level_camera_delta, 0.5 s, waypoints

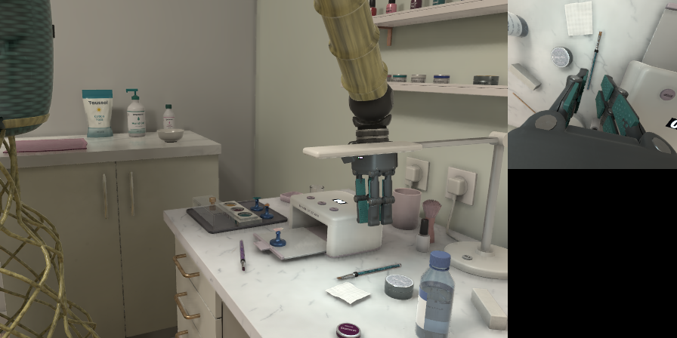R 247 276 832, 5 99 -16, -32 16 93, 26. Camera 394, 0 22 98, 100 -1 0

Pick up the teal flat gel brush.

R505543497499491499500
